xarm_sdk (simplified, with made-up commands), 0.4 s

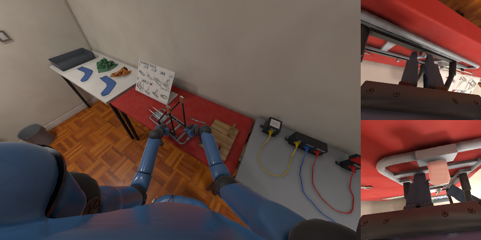R 615 59 24, 38 59 -71, -84 55 0, 0. L 612 208 36, 74 -5 -67, 7 100 0, 16. Base. Camera 102 12 805, 61 10 -78, 17 -99 0
right.set_servo_cartesian([615.0, 58.9, 24.3, 179.8, 44.7, -123.2])
right.set_gripper_position(0)
left.set_servo_cartesian([612.4, 208.0, 35.8, 179.9, 48.0, 175.8])
left.set_gripper_position(144)
base.move(0.0, 0.0, 0.0)

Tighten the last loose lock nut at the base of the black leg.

right.set_servo_cartesian([615.0, 59.3, 17.1, 179.6, 44.1, -123.4])
right.set_gripper_position(4)
left.set_servo_cartesian([613.7, 208.4, 34.9, 179.9, 48.0, 182.8])
left.set_gripper_position(0)
